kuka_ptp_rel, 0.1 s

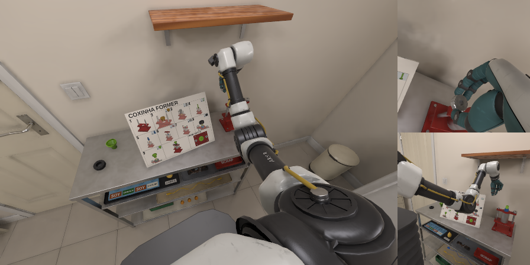R joints 49 27 81 13 -95 12, 590 -452 307, -1 0 -100, 93 -36 -1, 20, tips 15 27 124, 24 62 126, 7 62 125, -10 43 56, -22 42 51. Torso joints 447. Base. Head -27 48. Camera 63 -41 698, 59 -30 -75, -45 -89 0

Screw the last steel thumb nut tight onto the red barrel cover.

PTP_REL {A1 -0.35, A2 0.57, A3 -1.17, A4 0.04, A5 1.27, A6 0.53}
GRIP(4.5)
